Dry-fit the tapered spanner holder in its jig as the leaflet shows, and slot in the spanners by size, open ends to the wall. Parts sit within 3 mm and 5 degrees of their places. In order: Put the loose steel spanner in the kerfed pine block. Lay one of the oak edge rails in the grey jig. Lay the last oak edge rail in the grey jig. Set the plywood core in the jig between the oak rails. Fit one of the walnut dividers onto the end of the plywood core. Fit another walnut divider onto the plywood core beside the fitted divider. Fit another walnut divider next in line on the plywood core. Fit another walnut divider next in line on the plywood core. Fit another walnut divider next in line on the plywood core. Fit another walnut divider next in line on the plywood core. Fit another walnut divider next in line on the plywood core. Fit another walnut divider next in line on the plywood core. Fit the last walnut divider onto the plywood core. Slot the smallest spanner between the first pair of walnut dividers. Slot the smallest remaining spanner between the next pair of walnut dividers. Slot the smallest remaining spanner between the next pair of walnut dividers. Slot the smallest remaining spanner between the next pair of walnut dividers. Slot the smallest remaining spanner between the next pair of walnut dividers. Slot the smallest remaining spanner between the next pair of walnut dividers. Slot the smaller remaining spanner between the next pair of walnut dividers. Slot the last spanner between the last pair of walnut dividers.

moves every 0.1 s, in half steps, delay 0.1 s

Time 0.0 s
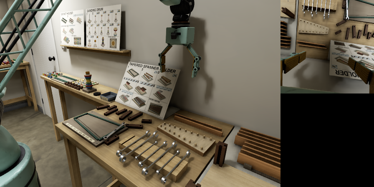C520 R546557478500600500425500566176e453429419

hold
B500503500
B500512500
B500525500
B500539500
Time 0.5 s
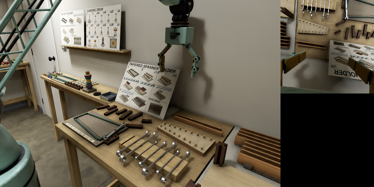C520 R544557480500600500425500566176e452429420

B500549500
B500557500
B499561500
B499563500
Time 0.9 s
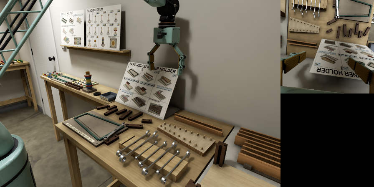C520 R528557494500600500425500566176e438429432

B500562500
B500559500
B500552500
B500543500
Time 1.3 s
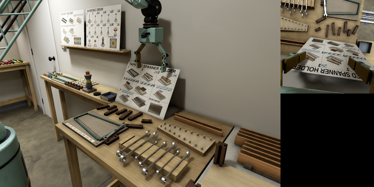C520 R509557511500600500425500566176e418429449

B500532500
B500519500
hold
hold
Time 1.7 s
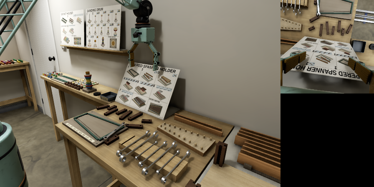C520 R500557519501600500425501566176e407429459

hold
hold
hold
R491508479500498500460
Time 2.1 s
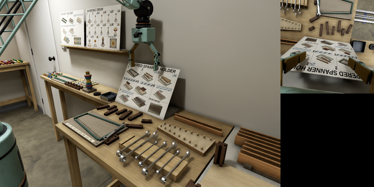C520 R500557518500600500425500566176e408429459

R483518456500496500460
R472528430500496500460
R467534416500494500460
R463538407500494500460
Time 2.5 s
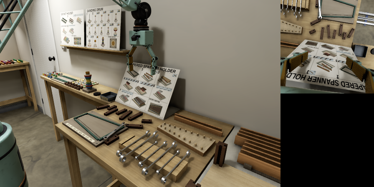C520 R496561508500600500423500564156e406426455

R463538407500492500460
R463538407498492501460
R463538407498494501460
R463538407498494501460
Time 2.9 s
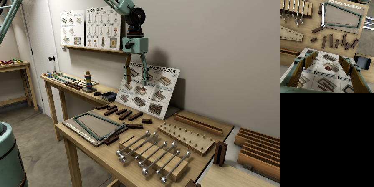C520 R489570489501600501420500560098e401420445

R463538407498494501460
R463538407498492501460
R463540407498492501470
R463538409496494501500
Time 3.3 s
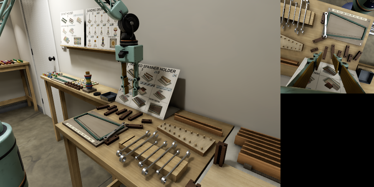C520 R481578469500600502417500556041e398417436

R463538407496494501500
R463542407496492501500
R465548409498490501500
R468554421
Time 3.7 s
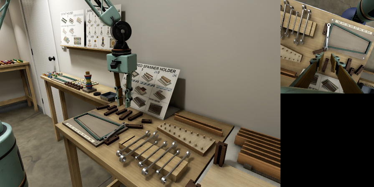C520 R474587450501600501414500551032e397415428

R473556432496496501500
R483550458
R491538479
R497522495
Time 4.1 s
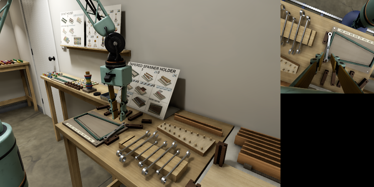C520 R469597438500600501413500549032e401416423

hold
hold
R500500500500500500500
hold
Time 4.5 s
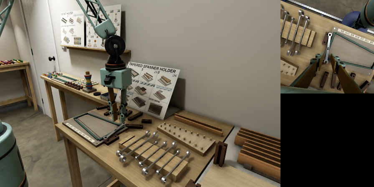C520 R469599438500600500413500549032e403417423

hold
hold
hold
R502512501500500500492
R501524502
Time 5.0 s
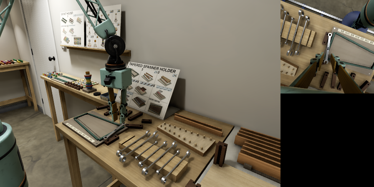C520 R469599438500600500413500549032e403417423

R501534502
R500534500
R501532498
R500528500
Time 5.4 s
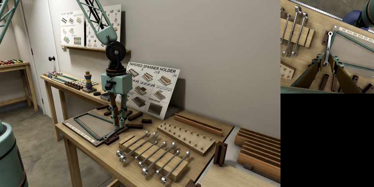C520 R469606438500600500413500549024e408420424

hold
R500504500
hold
R500500500500502500476
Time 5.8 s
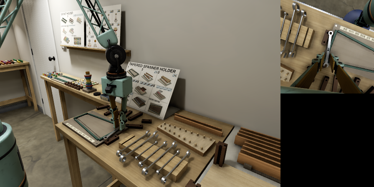C520 R469609438500600500413500549024e411422425

hold
hold
hold
hold
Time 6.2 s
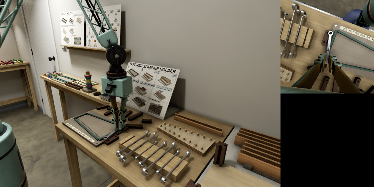C520 R469609438500600500413500550011e411422425

hold
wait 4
R501502498
hold
hold
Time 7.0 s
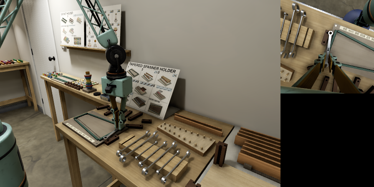C520 R469609438500600500413500549011e411422425

hold
R494482507
R483462518
R461456543498504499500
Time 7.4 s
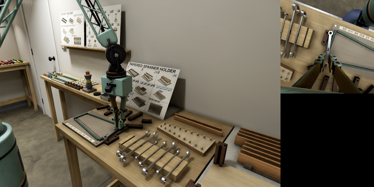C520 R469607439500600500413500550011e410422425

R443468563498510499500
R431484578499512502500
R426494579501512502500
R428500580503510503500
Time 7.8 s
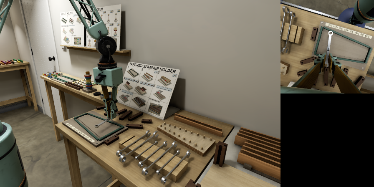C520 R456601452502600498417502555011e398416431

R426502579505510504500
R428500582505510504500
R428502582505512504500
R431506576503512505500
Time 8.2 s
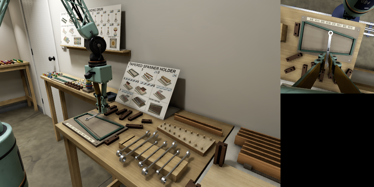C520 R442601469502600498421503562011e390414440

R438516566503510505500
R462528541
R485532517
R499522502505500504500
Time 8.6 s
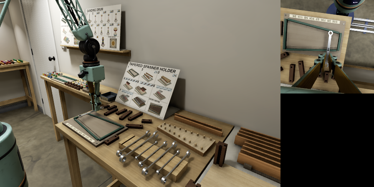C520 R431605480501600498425502566011e386414450

hold
hold
hold
R500506500
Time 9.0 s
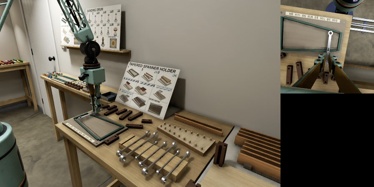C520 R431607480500600500425500566011e389416450

R500510500
R500514500
R500512500
R500508500
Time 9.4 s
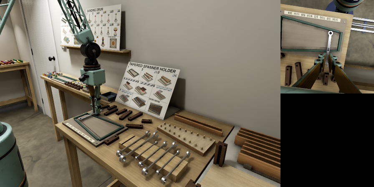C520 R431609480500600500425500566011e390417451

hold
hold
R500500500500500500510
hold
